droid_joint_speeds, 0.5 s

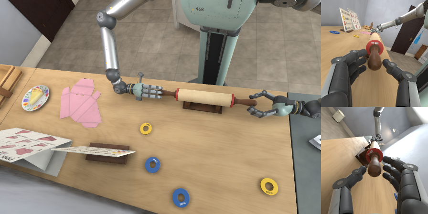R joints 51 59 -86 87 -27 69 59, 435 -151 80, -20 98 -1, 48 11 87, 39, tips 0 -29 145, 23 27 146, 0 28 147, -23 27 147. L joints -33 66 4 102 -45 60 118, 344 280 78, 20 -98 -4, -96 -21 20, 39, tips 0 29 145, 23 -27 146, 0 -28 147, -23 -27 147. Torso joints 766. Base. Camera 776 148 806, -32 -32 -89, -42 89 -17

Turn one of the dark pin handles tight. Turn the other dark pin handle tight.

[0.20, 0.03, -0.37, 0.05, 0.52, 0.01, -1.57, 0.78, 0.000, 0.012, 0.000, 0.000, -0.010, 0.000, 0.000, -0.011, -0.001, 0.000, -0.009, 0.000, 0.16, -0.27, 0.18, -0.08, -0.61, -0.16, 1.64, 0.78, 0.000, -0.011, 0.000, 0.000, 0.009, 0.002, 0.000, 0.012, -0.001, 0.000, 0.010, 0.000, 0.000, 0.000, 0.000, 0.000]
